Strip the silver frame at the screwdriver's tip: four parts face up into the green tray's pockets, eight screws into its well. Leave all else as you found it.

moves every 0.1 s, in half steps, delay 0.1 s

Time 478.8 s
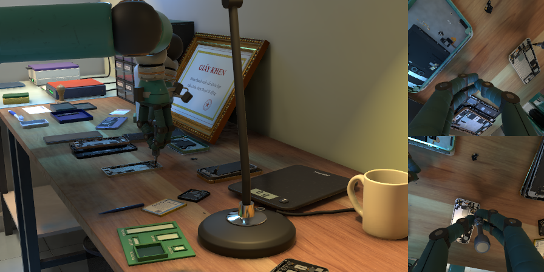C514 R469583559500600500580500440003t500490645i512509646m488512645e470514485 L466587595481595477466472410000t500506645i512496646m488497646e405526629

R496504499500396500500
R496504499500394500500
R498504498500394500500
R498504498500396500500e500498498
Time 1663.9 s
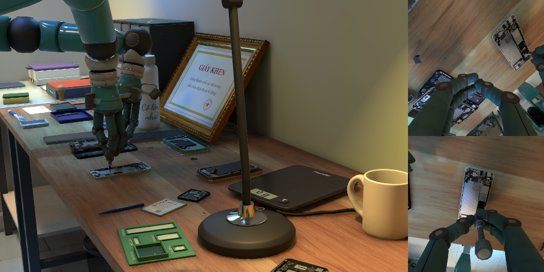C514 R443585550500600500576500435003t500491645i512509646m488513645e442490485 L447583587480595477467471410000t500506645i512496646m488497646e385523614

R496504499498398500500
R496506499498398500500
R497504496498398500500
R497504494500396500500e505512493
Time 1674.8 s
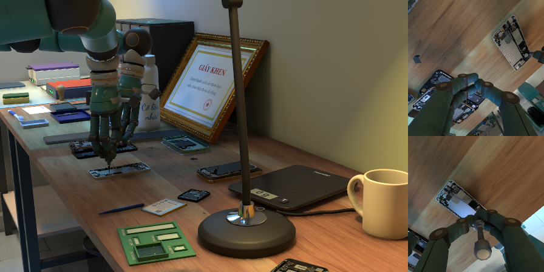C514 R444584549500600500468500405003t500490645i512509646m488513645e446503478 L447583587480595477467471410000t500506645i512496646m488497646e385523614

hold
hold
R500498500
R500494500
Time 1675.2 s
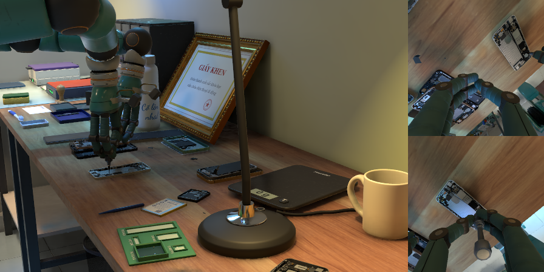C514 R444584549500600500468500405003t500490645i512509646m488513645e446503478 L447583587480595477467471410000t500506645i512496646m488497646e385523614

Rt500518491i500493497m500479490
Rt500514493i500496498m500482492
hold
R500500502
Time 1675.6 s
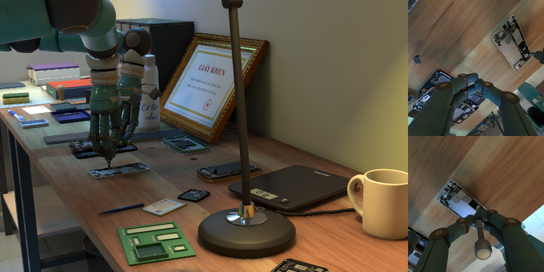C514 R444584549500600500468500405004t500490645i512509646m488513645e446503478 L447583587480595477467471410000t500506645i512496646m488497646e385523614

R500502502
Re499494504
R500504500
R500504500
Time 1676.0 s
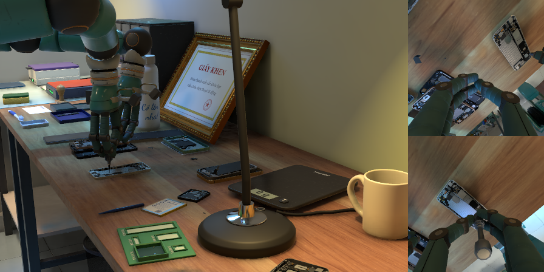C514 R444584549500600500468500405004t500490645i512509646m488513645e446502478 L447583587480595477467471410000t500506645i512496646m488497646e385523614

hold
R500504500t500515492i500494498
Rt500514493i500495498
Rt500515493i500494498
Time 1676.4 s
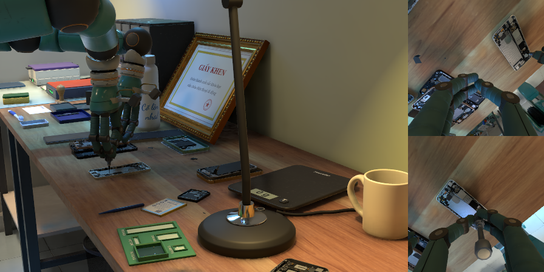C514 R444584549500600500468500405004t500490645i512509646m488513645e446503478 L447583587480595477467471410000t500506645i512496646m488497646e385523614

R500504498t500518491i500493497m500480490
Rt500520490i500491497m500478490
Rt500521489i500490496m500477489
R500504500
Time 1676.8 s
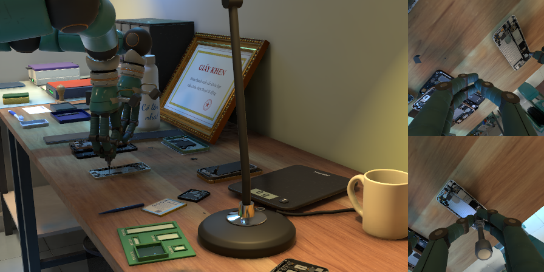C514 R444584549500600500468500405003t500490645i512509646m488513645e446503478 L447583587480595477467471410000t500506645i512496646m488497646e385523614

hold
hold
hold
hold
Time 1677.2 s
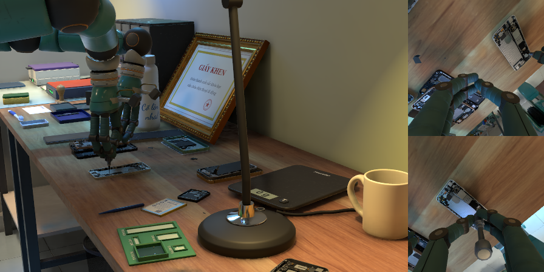C514 R444584549500600500468500405003t500491645i512509646m488513645e446503478 L447583587480595477467471410000t500506645i512496646m488497646e385523614

hold
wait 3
R500502500
hold
R500500500
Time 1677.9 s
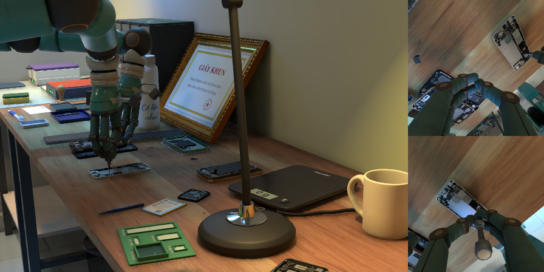C514 R444584549500600500468500405003t500491645i512509646m488513645e446503478 L447583587480595477467471410000t500506645i512496646m488497646e385523614

R500498500
R500496500t500518490i500493497m500479490
R500492500t500514493i500496498m500482492
R500490500
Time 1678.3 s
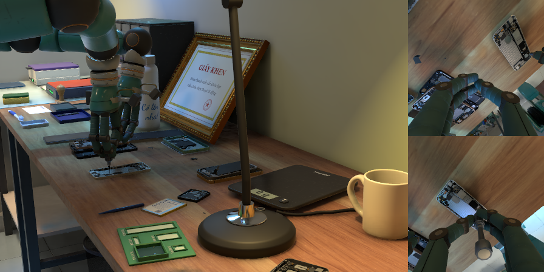C514 R444584549500600500468500405003t500490645i512509646m488513645e446502478 L447583587480595477467471410000t500506645i512496646m488497646e385523614

R500490500500506500500
R500494498500542500500
R500496498500580500500e498488500
R500498498500598500500
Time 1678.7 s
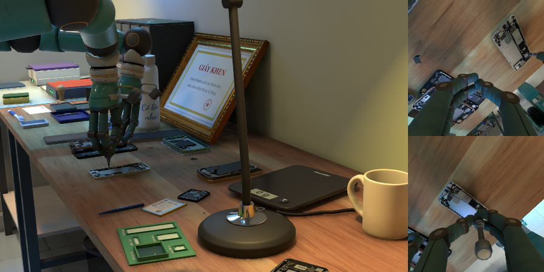C514 R444582549500600500449500414004t500490645i512509646m488513645e446501478 L447583587480595477467471410000t500506645i512496646m488497646e385523614

R499500496500602500500t500517492i500493498m500481491
R499502496500604500500t500519490i500492497m500479490e499494496
R499500496500604500500t500521489i500490496m500478489
R498498498500602500500e498488498
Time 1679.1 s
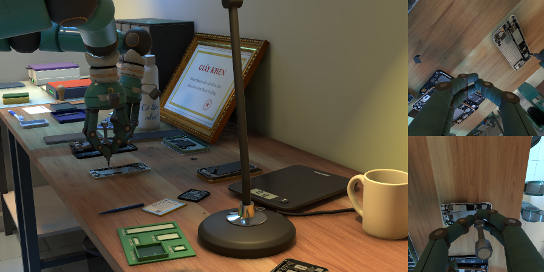C514 R444582548500600500404500472003t500490645i512509646m488513645e446500478 L447583587480595477467471410000t500506645i512496646m488497646e385523614

R496500499502602500500
R496500499502602500500e497486505
R496502499500604500500
R496500501500604500500
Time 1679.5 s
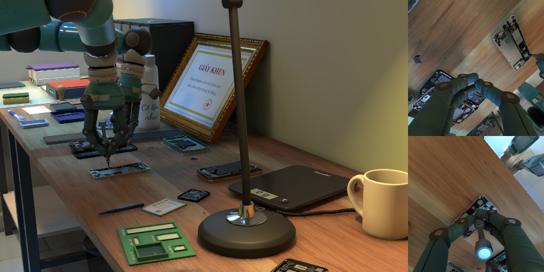C514 R443582548500600500411500545003t500491645i512509646m488513645e445497478 L447583587480595477467471410000t500506645i512496646m488497646e385523614

R496500501500604502500e499494504
R498498500502602500500
R496500503500602500500e497488507
R496500503500604500500
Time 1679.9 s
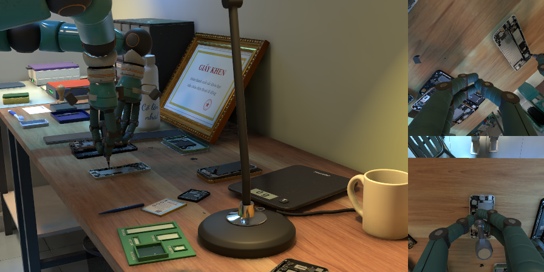C514 R443582548500600500458500591003t500491645i512509646m488513645e445496479 L447583587480595477467471410000t500506645i512496646m488497646e385523614

R499500504500596500500e493486509
R500500502500560500500
R500498500502522500500
R500498500502504500500t500518491i500492497m500479491
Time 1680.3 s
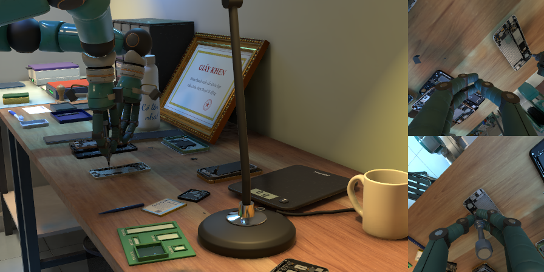C514 R442582549500600499521501598003t500491645i512509646m488513645e444493480 L447583587480595477467471410000t500506645i512496646m488497646e385523614

Rt500514493i500496498m500482492
hold
hold
Ri500495498
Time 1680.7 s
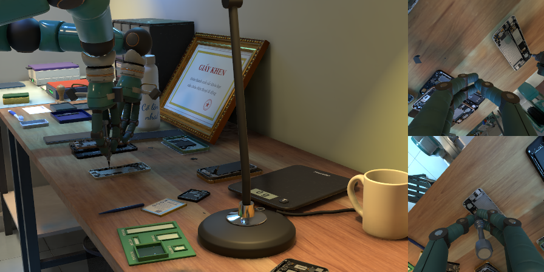C514 R442582549500600500522500598004t500490645i512509646m488513645e444493480 L447583587480595477467471410000t500506645i512496646m488497646e385523614

hold
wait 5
R500500502500544500500
R498500502500588500500
R499500504500604500500t500515493i500494498e494484511
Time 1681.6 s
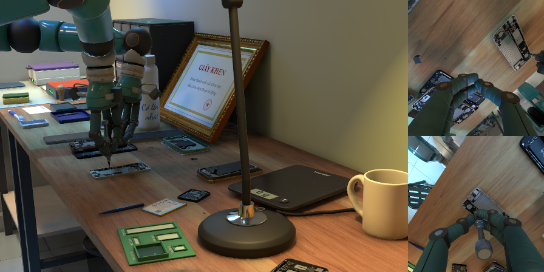C514 R442582549500600500550500586004t500490645i512509646m488513645e444493481 L447583587480595477467471410000t500506645i512496646m488497646e385523614

R501500504500606500500t500518491i500492497m500480491
R501498504500606500500t500520489i500491496m500478489
R503500504502606500500t500521489i500490496e493484509
R503500504502606500500
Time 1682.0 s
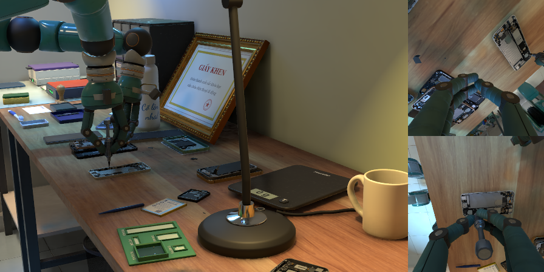C514 R442582550500600500597500526003t500491645i512509646m488513645e443490483 L447583587480595477467471410000t500506645i512496646m488497646e385523614

R503498504502606500500
R502500502500606500500e493486509
R504500501500606502500
R504498501502606500500e491482510
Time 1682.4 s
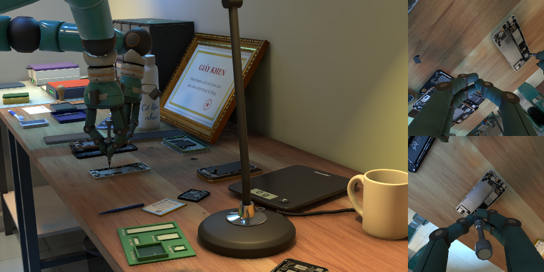C514 R443582550500600500587500451003t500491645i512509646m488513645e441487485 L447583587480595477467471410000t500506645i512496646m488497646e385523614

R504500499502600500500
R502502500500562500500
R502506500
R500508500500504500500t500518491i500492497m500479490
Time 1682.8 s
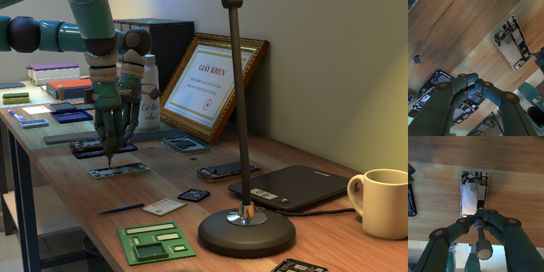C514 R444583550500600500555500416003t500491645i512509646m488513645e440485486 L447583587480595477467471410000t500506645i512496646m488497646e385523614

R500510498t500514493i500496498m500482492
R500508498
R500506500
Ri500495498
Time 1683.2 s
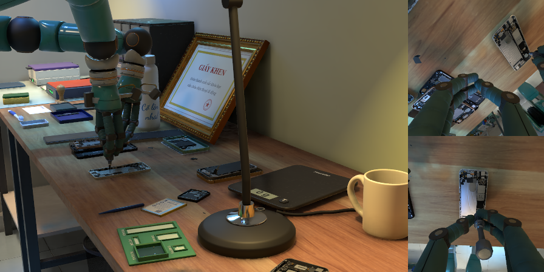C514 R444584550500600500554500416004t500490645i512509646m488513645e441486487 L447583587480595477467471410000t500506645i512496646m488497646e385523614

R500502500
R500502500
hold
hold
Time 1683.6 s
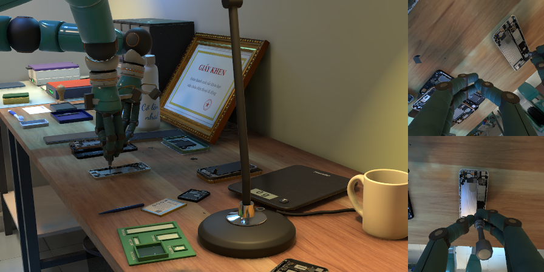C514 R444585550500600500554500416004t500490645i512509646m488513645e441486487 L447583587480595477467471410000t500506645i512496646m488497646e385523614

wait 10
R500494500
R500490500
hold
hold
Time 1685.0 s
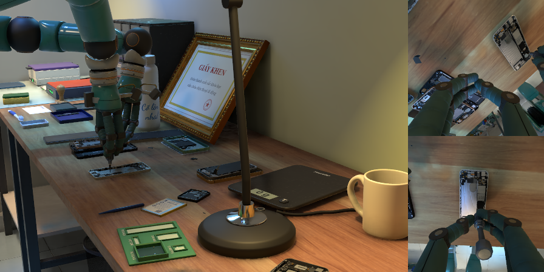C514 R444584550500600500554500416004t500490645i512509646m488513645e441486486 L447583587480595477467471410000t500506645i512496646m488497646e385523614

R498500498
R497500496
R500502498
hold
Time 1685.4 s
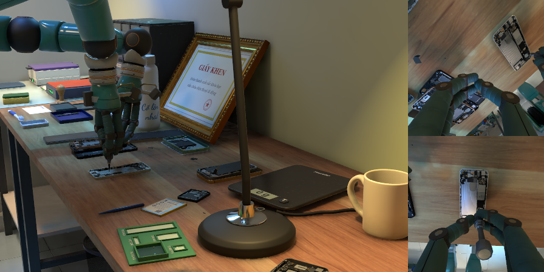C514 R443584550500600500554500416004t500490645i512509646m488513645e441486486 L447583587480595477467471410000t500506645i512496646m488497646e385523614

R500504500
R500504500
R500504500
R500504500
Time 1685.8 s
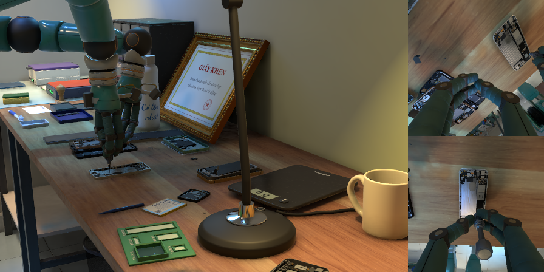C514 R443584550500600500554500416004t500490645i512509646m488513645e441486486 L447583587480595477467471410000t500506645i512496646m488497646e385523614

hold
hold
Rt500516492i500493498m500481491
Rt500519490i500491496m500479490
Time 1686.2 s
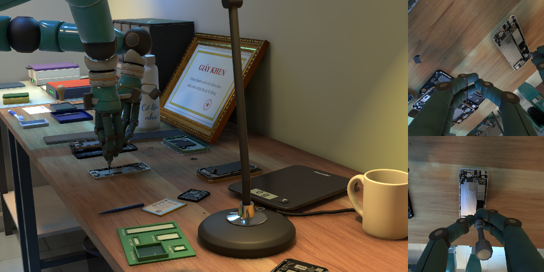C514 R443584550500600500554500416004t500490645i512509646m488513645e441486486 L447583587480595477467471410000t500506645i512496646m488497646e385523614

Rt500521489i500490496m500477489
hold
hold
hold
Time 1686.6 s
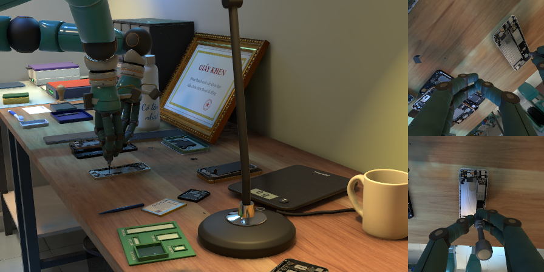C514 R443585550500600500554500416003t500491645i512509646m488513645e441486486 L447583587480595477467471410000t500506645i512496646m488497646e385523614

hold
hold
hold
R500502500500470500500e500500500
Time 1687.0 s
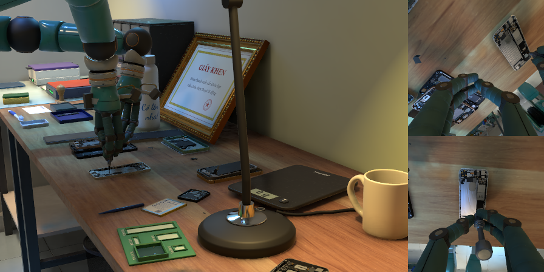C514 R443585550500600500554500416003t500491645i512509646m488513645e441486486 L447583587480595477467471410000t500506645i512496646m488497646e385523614

R498502500498436500500
R496502501498412500500
R496502499500400500500e508516489
R496504499500394500500
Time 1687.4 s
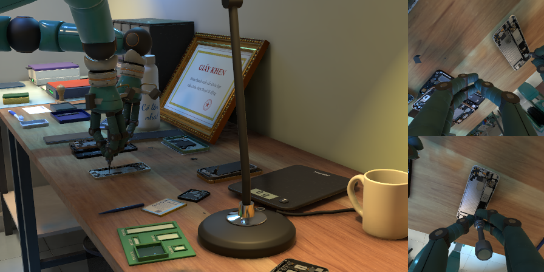C514 R443584550500600499582500443003t500491645i512509646m488513645e441488486 L447583587480595477467471410000t500506645i512496646m488497646e385523614

R498504498498392500500e505514495
R497504496498392500500
R497504494500392500500
R497504494500392500500e506514489
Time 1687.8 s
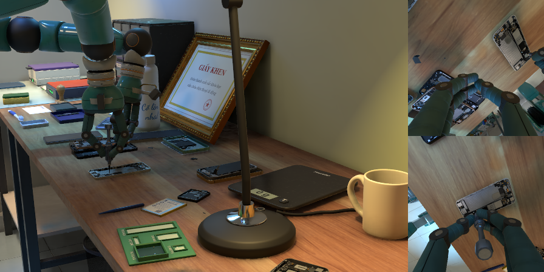C514 R442584550500600500598500518003t500491645i512509646m488513645e443491484 L447583587480595477467471410000t500506645i512496646m488497646e385523614

R499504494498392500500
R499504496498392500500e505514493
R501504496498392500500
R501504494498392500500e507512491
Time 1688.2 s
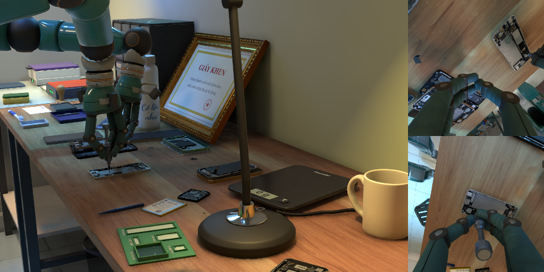C514 R442584549500600500556500583003t500491645i512509646m488513645e444493482 L447583587480595477467471410000t500506645i512496646m488497646e385523614

R501504494498398500500
R502504498500436500500
R502504498500476502500
R500504498
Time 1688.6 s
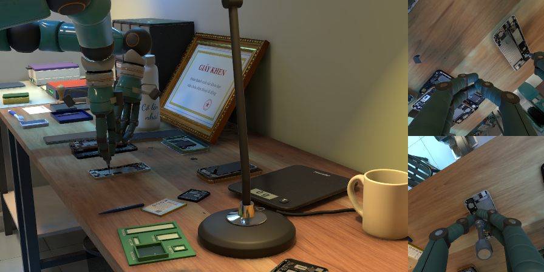C514 R442584548500600500491500600003t500491645i512509646m488513645e445496479 L447583587480595477467471410000t500506645i512496646m488497646e385523614

hold
hold
hold
hold
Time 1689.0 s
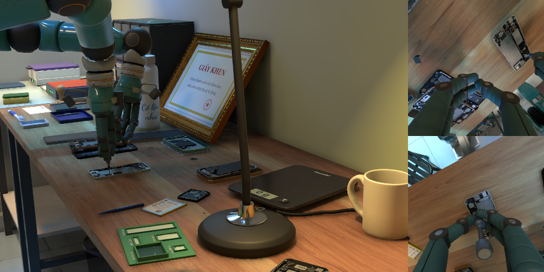C514 R442584548500600500490500600003t500491645i512509646m488513645e445496479 L447583587480595477467471410000t500506645i512496646m488497646e385523614

hold
hold
hold
hold
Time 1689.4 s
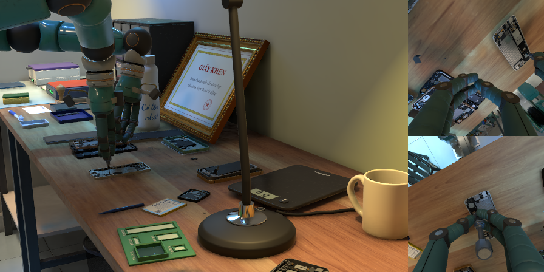C514 R442584548500600500491500600003t500491645i512509646m488513645e445496479 L447583587480595477467471410000t500506645i512496646m488497646e385523614

hold
hold
hold
R502504498498474500500e500498500
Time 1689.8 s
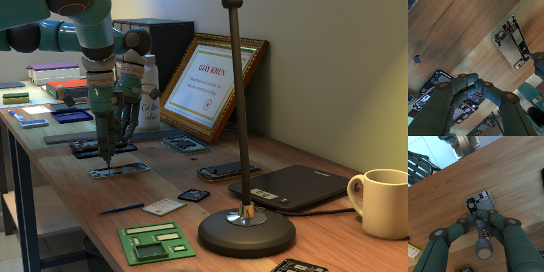C514 R442584548500600500490500600003t500491645i512509646m488513645e445496479 L447583587480595477467471410000t500506645i512496646m488497646e385523614

R502504498498444500500
R502504498498422500500
R503504495500410500500e502506498
R504504497500406500500
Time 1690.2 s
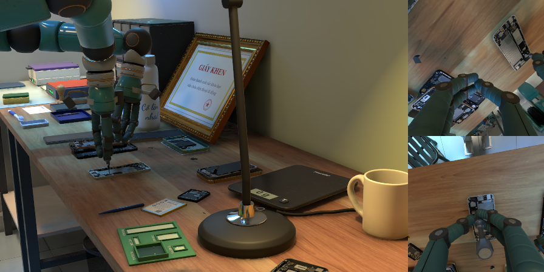C514 R442584548500600500449500586003t500491645i512509646m488513645e445497479 L447583587480595477467471410000t500506645i512496646m488497646e385523614

R504504497498404500500
R504504497498404500500
R504504499500404500500e502506498
R504504501500404500500
